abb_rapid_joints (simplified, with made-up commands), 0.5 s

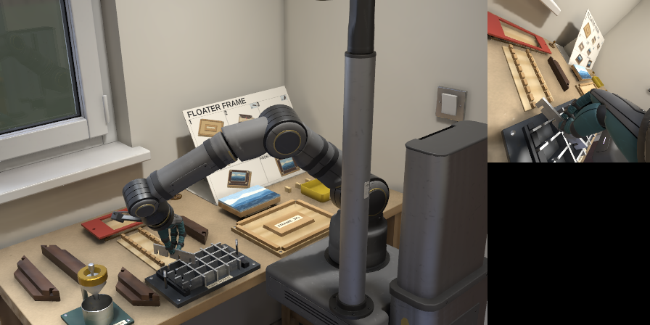R joints -78 40 -19 81 -20 86 131, 324 334 83, 3 -5 -100, 42 -90 5, 0, tips 13 34 104, 18 46 105, 4 46 105. Torso joints 523. Base. Camera -700 928 749, 73 -58 -36, -63 -77 -4
MoveAbsJ [-78.0,40.1,-19.1,80.5,-19.7,86.0,131.4], v10, fine, tool0;
g_MoveTo 0.0;
Set_thumb [12.7,33.7,104.4];
Set_index [18.0,45.8,105.1];
Set_middle [3.8,45.5,105.4];
Set_torso [522.7];
Set_base [0.0,0.0,0.0];

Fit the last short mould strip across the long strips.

MoveAbsJ [-75.5,48.5,-19.4,68.4,-6.2,99.4,147.9], v100, fine, tool0;
Set_thumb [13.4,45.4,100.0];
Set_index [17.4,40.3,102.9];
Set_middle [4.0,40.7,102.9];
Set_base [-0.1,0.0,0.0];
